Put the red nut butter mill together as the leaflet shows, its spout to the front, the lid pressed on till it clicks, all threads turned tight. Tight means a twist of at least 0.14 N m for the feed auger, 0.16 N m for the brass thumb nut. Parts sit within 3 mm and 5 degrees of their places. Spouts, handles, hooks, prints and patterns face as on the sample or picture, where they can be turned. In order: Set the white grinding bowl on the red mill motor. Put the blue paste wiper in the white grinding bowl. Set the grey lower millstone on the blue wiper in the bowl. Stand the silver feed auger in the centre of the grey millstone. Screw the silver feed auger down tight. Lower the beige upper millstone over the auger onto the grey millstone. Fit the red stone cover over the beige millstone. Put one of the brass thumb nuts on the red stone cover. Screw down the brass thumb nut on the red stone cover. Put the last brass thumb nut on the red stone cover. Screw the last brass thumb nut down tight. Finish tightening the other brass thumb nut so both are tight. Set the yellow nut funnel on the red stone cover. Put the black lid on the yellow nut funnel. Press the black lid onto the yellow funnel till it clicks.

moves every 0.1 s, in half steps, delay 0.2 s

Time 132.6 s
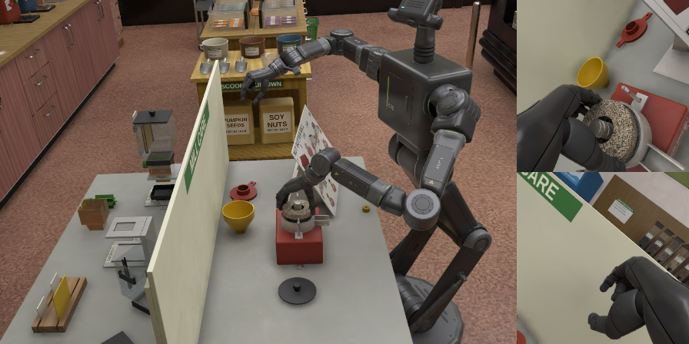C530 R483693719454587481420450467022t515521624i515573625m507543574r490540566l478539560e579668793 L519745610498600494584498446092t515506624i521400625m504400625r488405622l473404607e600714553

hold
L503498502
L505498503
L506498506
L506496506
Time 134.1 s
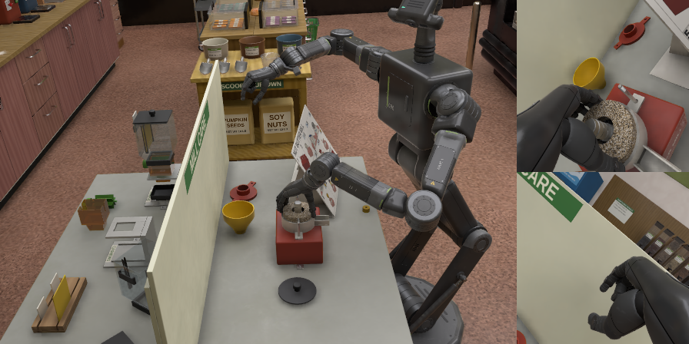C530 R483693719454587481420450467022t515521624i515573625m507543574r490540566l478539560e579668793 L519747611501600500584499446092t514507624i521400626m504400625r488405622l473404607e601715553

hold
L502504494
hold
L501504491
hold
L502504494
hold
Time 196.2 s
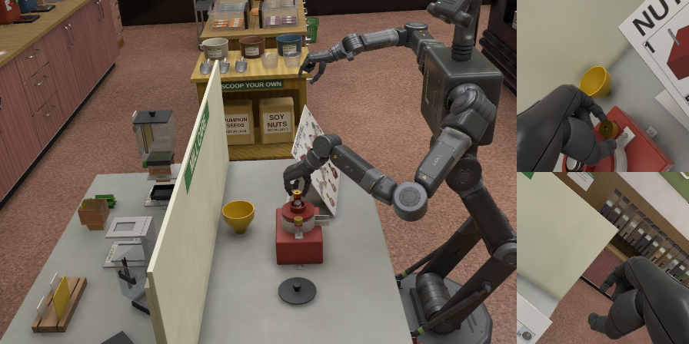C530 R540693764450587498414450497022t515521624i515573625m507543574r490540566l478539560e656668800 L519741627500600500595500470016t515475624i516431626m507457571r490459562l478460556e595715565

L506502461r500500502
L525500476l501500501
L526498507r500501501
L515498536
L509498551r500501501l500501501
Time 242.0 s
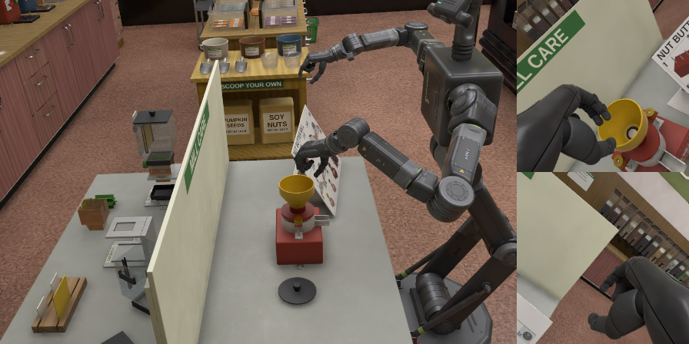C530 R540693764450587498414450497022t515521624i515573625m507543574r490540566l478539560e656668800 L529706602483598514582522448026t515474624i523433626m506433625r490460566l478461560e612697539

hold
hold
L499498490497500505500t500506500i500494500m500494500
L497498479492500512500i500493500m500493500
L492500461485500519500
L485500445480502527500
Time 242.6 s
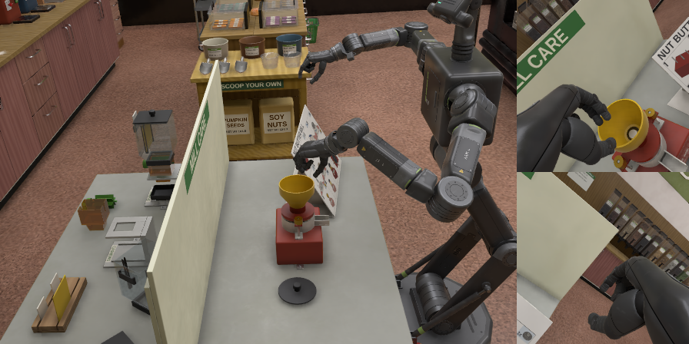C530 R540693764450587498414450497022t515521624i515573625m507543574r490540566l478539560e656668800 L528706602482597514582522448028t515475624i523432626m506432625r490460566l478461560e612697539

L478500424475502531500t500501500
L473504409473502530500
L471514402476502522500
L470530407480500513500
L473554420483496501500
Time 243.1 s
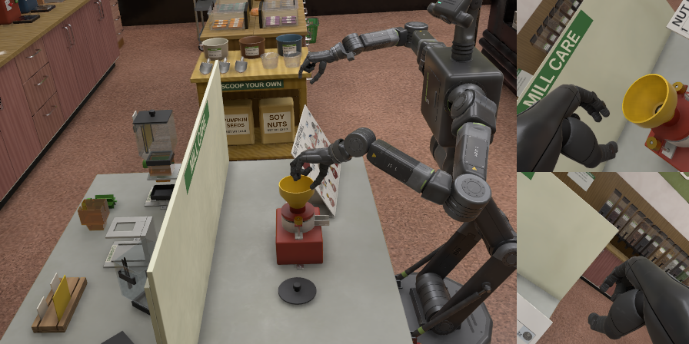C530 R540693764450587498414450497022t515521624i515573625m507543574r490540566l478539560e656668800 L522707583459591495575531441039t515480624i524426626m506426625r490460566l478461560e624691532

L476576434485494493500
L479598451486494489500
L483612460488492485500
L486620467488492485500
L487622468488492485500
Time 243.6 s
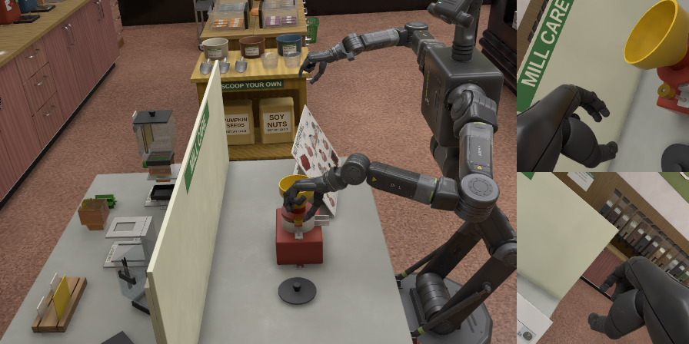C530 R540693763450587498414450497022t515521624i515573625m507543574r490540566l478539560e656668800 L516722566460590482577522440039t515480624i524426626m506426625r490460566l478461560e625693532

L486620470488492485500
L488614471490492486500
L491596477490494489500
L494578484494496491500
L495548490496496495500
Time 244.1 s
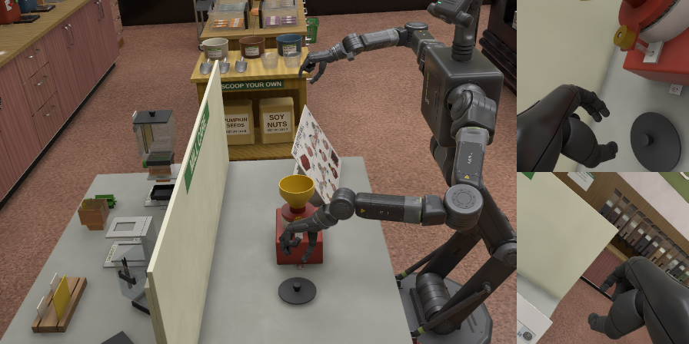C530 R540693763450587498414450497022t515521624i515573625m507543574r490540566l478539560e656668800 L513756557475592471583504444039t515480624i524426626m506426625r490460566l478461560e619706540

L499528494
L499510497
hold
hold
hold
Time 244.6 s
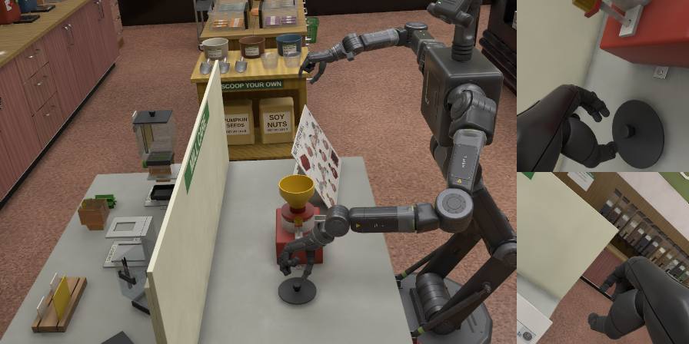C530 R540693764450587498414450497022t515521624i515573625m507543574r490540566l478539560e656668800 L513766555479592468584500446039t515480624i524426626m506426625r490460566l478461560e617709543

hold
hold
hold
L500496500
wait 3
L503506499
L503514499
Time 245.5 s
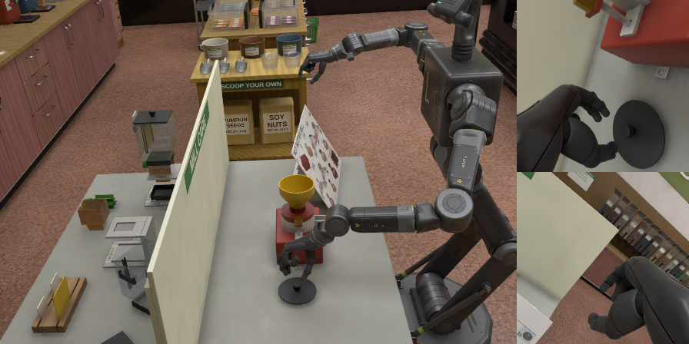C530 R540693764450587498414450497022t515521624i515573625m507543574r490540566l478539560e656668800 L512765555479592468584500446039t515480624i524426626m506426625r490460566l478461560e617709543

L504528498498500499500
L502536497
L503540499
L503536499
L503526499
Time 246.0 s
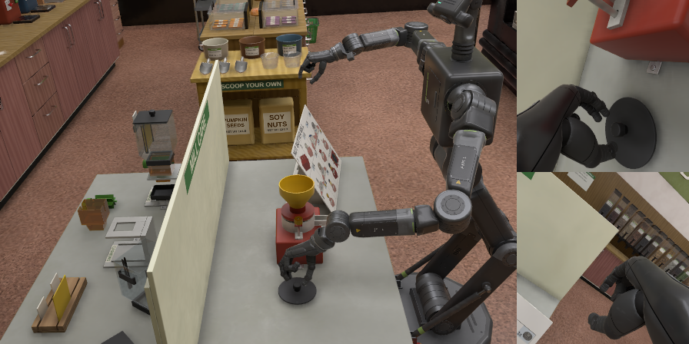C530 R540693764450587498414450497022t515521624i515573625m507543574r490540566l478539560e656668800 L513771554479592467584499446039t515480624i524426626m506426625r490460566l478461560e617710544

L500516500
hold
hold
L501498498
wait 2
Lt500495500i500505500m500505500
hold
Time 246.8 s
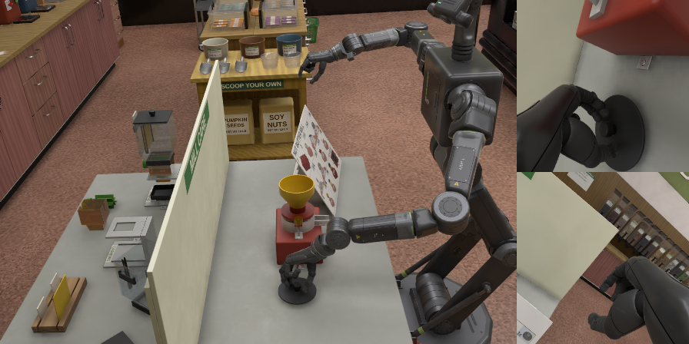C530 R540693764450587498414450497022t515521624i515573625m507543574r490540566l478539560e656668800 L513776554479592467584499446039t515480624i523426626m506426625r490460566l478461560e617713546

Li500506500m500505500
Lt500496500i500506500m500505500
Li500506500m500505500
Lt500496500i500506500m500505500
Lt500496500i500506500m500505500
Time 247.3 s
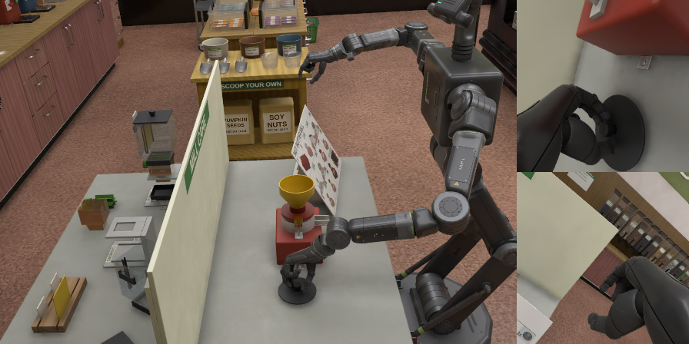C530 R540693764450587498414450497022t515521624i515573625m507543574r490540566l478539560e656668800 L513776554479592467584499446026t515474624i524434626m506433625r490460566l478461560e617713546

Lt500496500i500506500m500505500
Lt500501500i500501499m500505500
Li500500499m500505500
Lt500498500i500502499m500501500
Lt501488498i499507499m500502499r500500499l500499499
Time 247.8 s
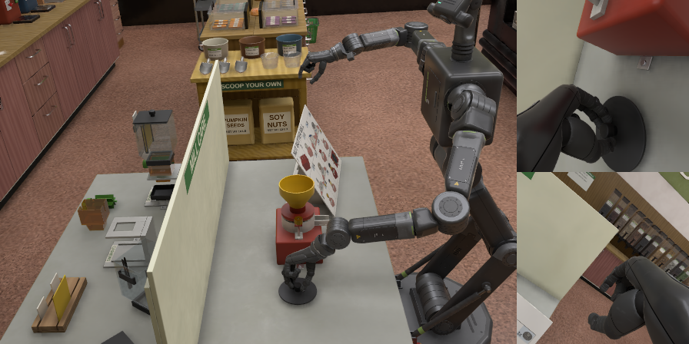C530 R540693764450587498414450497022t515521624i515573625m507543574r490540566l478539560e656668800 L513776554479592467584500446019t515474625i524438626m506440626r490460566l478461560e617713546

Lt502482496i499510498m500504497r500500497l501500497
Lt502483495m500506497l501499497
L500496500t502483495i498510497m500507497r500500497
L500492500i498511497r500500497l501499497
L500480500t502483495m499507497r500500497
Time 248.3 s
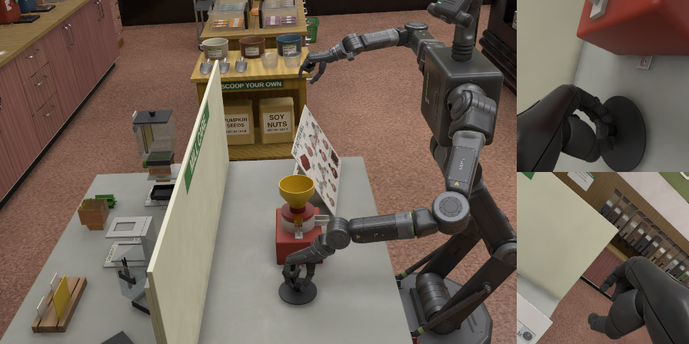C530 R540693764450587498414450497022t515521624i515573625m507543574r490540566l478539560e656668800 L513776554479592467584500446016t515471625i525440626m507441625r490460563l479461557e617713546

L500464500i498511496r500500497l500500498
L500458500t502482495r500500497l500500498
L500464500i497511496l500500498
L500476500t503481494m500508497r500499497l500499498
Ll500499498
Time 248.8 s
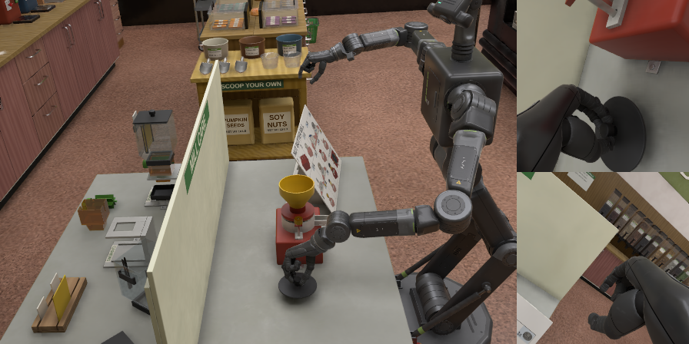C530 R540693763450587498414450497022t515521624i515573625m507543574r490540566l478539560e656668800 L513769554479592467584499446016t514471625i525440626m506441625r490460559l479460553e617710544

Lt504480494i498512496
Lr499499499l500499499
Lm499508496
L502496501t503479493i497513495r500498499
L501488503499502502500
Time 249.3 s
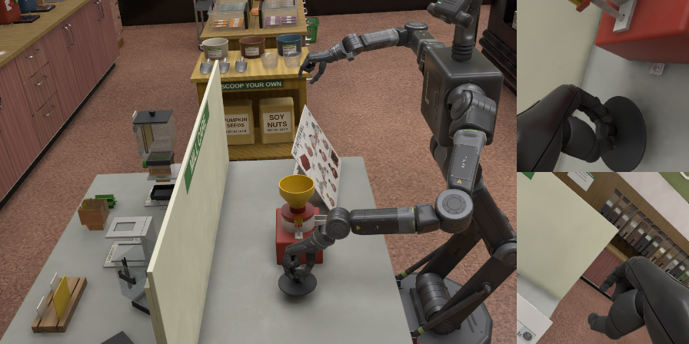C530 R540693763450587498414450497022t515521624i515573625m507543574r490540566l478539560e656668800 L513767554479592467584499446016t515471625i525440626m507441625r490459557l478459551e618709543

L501476506t503478493
L501454513500502500500
L501432520
L504410527501504498500
L504394534
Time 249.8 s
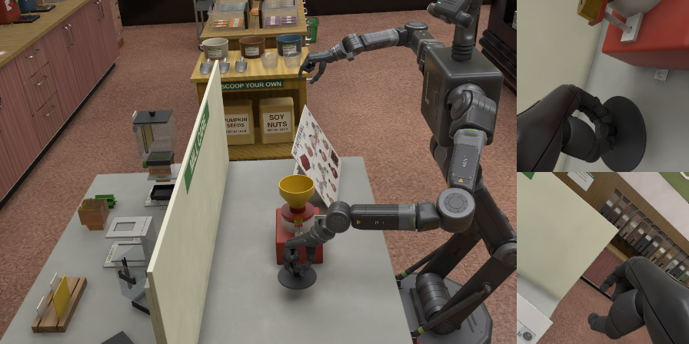C530 R540693763450587498414450497022t515521624i515573625m507543574r490540566l478539560e656668800 L513759557479592467583500445015t515471625i525440626m506442625r490457556l478458551e618707541

L504384534502506501500
L503382535
L503382535501504498500
L504384538501506498500
L505394544501506498500
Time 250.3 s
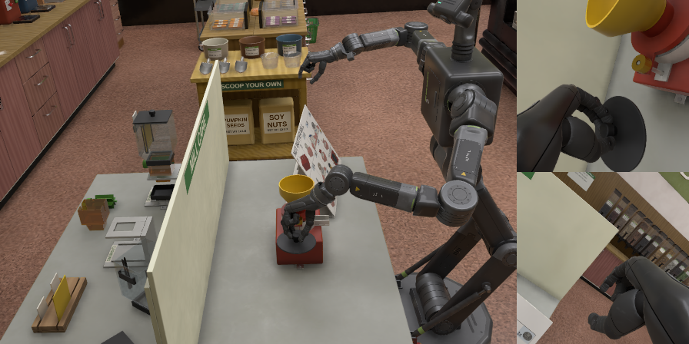C530 R540693763450587498414450497022t515521624i515573625m507543574r490540566l478539560e656668800 L514731566477592469581500442015t515471625i525440626m506442625r490457556l478458551e615699538

L505406551503506499500
L506426568503510499500
L508448584503512499500t504478493i497514495
L510472602501514498500
L510488609501514498500
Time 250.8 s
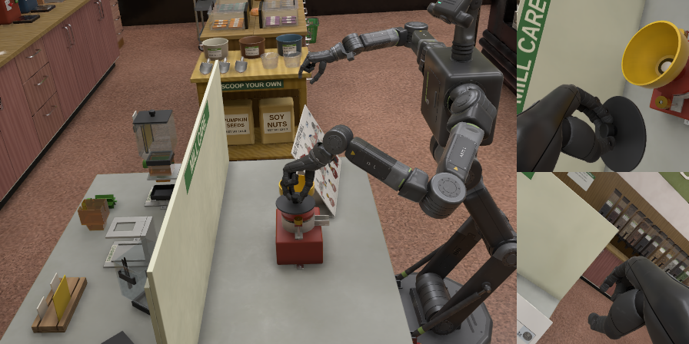C530 R540693764450587498414450497022t515521624i515573625m507543574r490540566l478539560e656667800 L515710579476593471577501436015t515471625i525440626m506442625r490457556l478458551e608695540

L510500606503514499500
L509508596503514499500
L509514575503510499500
L508516553503508499500
L506516528
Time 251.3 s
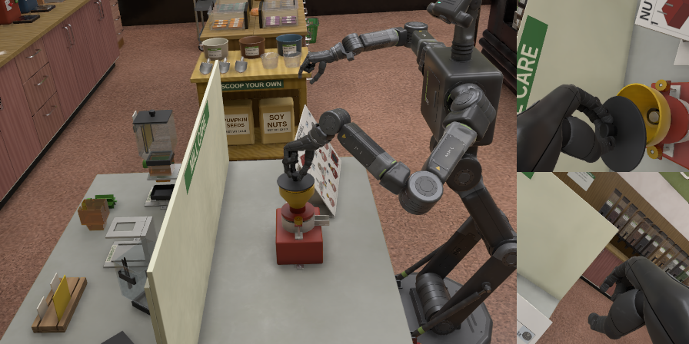C530 R540693764450587498413450497022t515521624i515573625m507543574r490540566l478539560e656668800 L517709605473593476569501427015t515471625i525440626m506442625r490457556l478458551e597698550

L503512509
L502506501
hold
hold
hold
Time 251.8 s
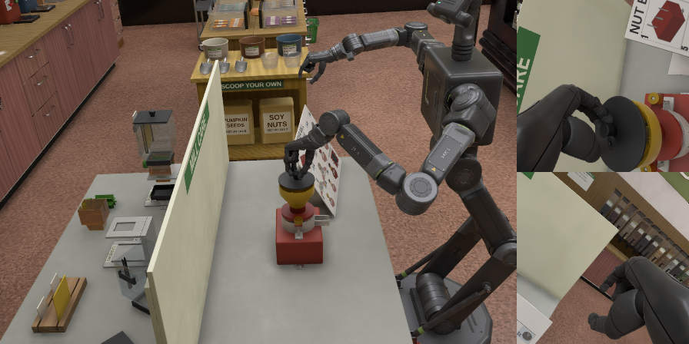C530 R540693764450587498414450497022t515521624i515573625m507543574r490540566l478539560e656668800 L518712611473594477567501426015t515471625i525440626m506442625r490457556l478458551e595701553

L499502497498500499500
L499504497496502499500
L500508500496502499500
L501508498
L501510498
L501508498i497515494m500507497
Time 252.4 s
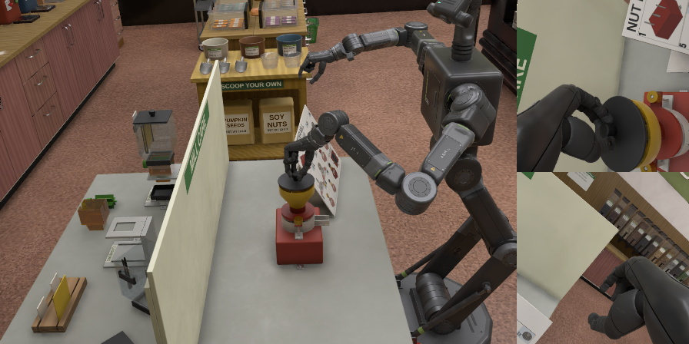C530 R540693764450587498414450497022t515521624i515573625m507543574r490540566l478539560e656668800 L518714611473593475567499425015t515471625i525440626m506442625r490457556l478458551e595701554

L501508498
L501506498
L501506498
L501498498
hold
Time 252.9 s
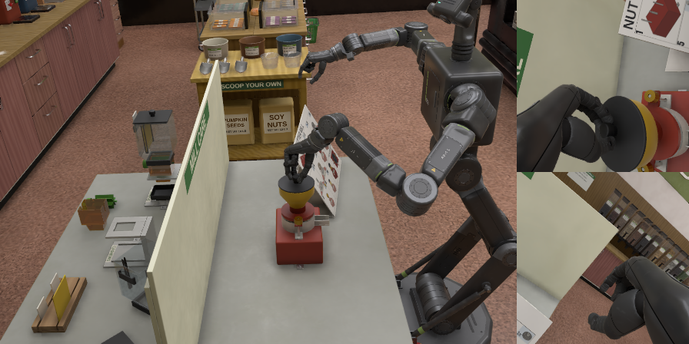C530 R540693764450587498414450497022t515521624i515573625m507543574r490540566l478539560e656668800 L518716610473593475567500425015t515471625i525441626m506442625r490457556l478458551e595702553

hold
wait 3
L501500498
L501506498
L502512497
L502516497
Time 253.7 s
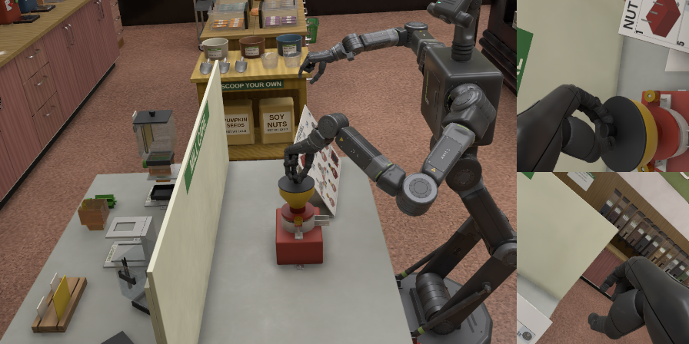C530 R540693764450587498414450497022t515521624i515573625m507543574r490540566l478539560e656667800 L518716610473593475567499425015t515471625i525441626m506442625r490457556l478458551e596702553

L502522497
L502528497
L501532496t506478493m500506498
L501532496t503477493i497511496m499509496
L501536496
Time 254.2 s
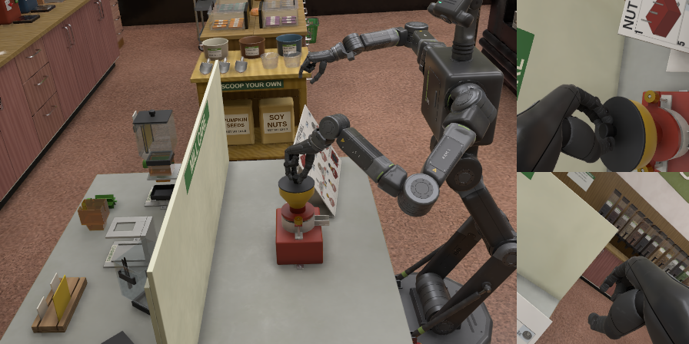C530 R541693764450586498414450497022t515521624i515573625m507543574r490540566l478539560e656667800 L518716611472593476567501425015t514472625i524441625m506442625r490457556l478458551e596702553

L501538496
L499538494
L499540494
hold
hold
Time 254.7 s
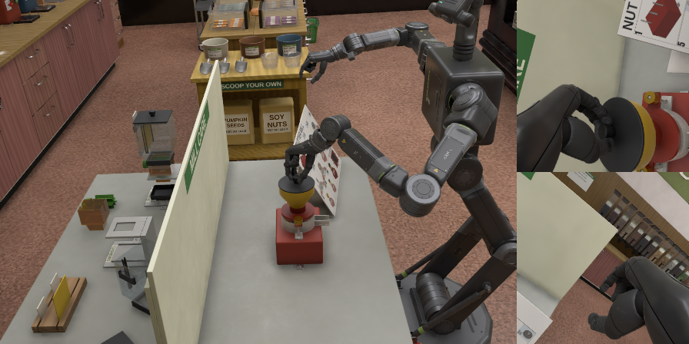C530 R541693764450586498414450497022t515521624i515573625m507543574r490540566l478539560e656667800 L518717611471593476567502426015t512472625i523442625m505442625r490457556l478458551e597703553

L499542494
hold
hold
L495502497500500500500
hold
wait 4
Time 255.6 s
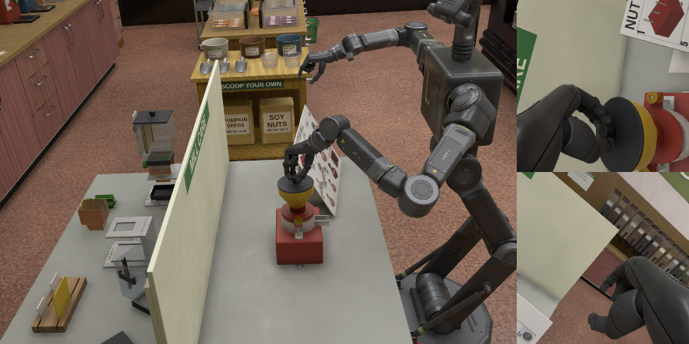C530 R540693764450587498413450497022t515521624i515573625m507543574r490540566l478539560e656668800 L517716611471593477567503426015t512472624i523441625m505442625r490457556l478458551e596703553

hold
hold
L498500499
hold
hold
hold
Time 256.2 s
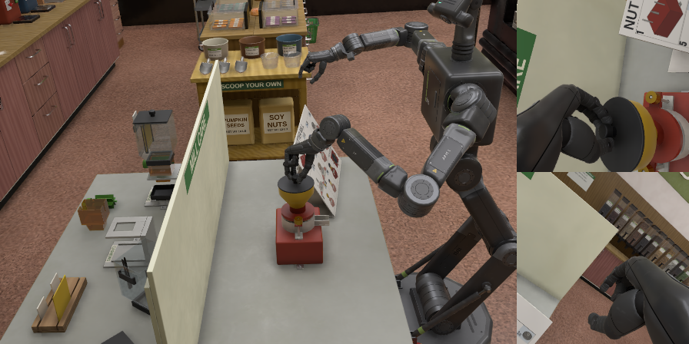C530 R540693764450587498414450497022t515521624i515573625m507543574r490540566l478539560e656668800 L518716611471593476567502426015t512472625i523441625m505442625r490457556l478458551e596702553

L501498498
hold
hold
hold
hold
Lt502488497i499507498m500505498
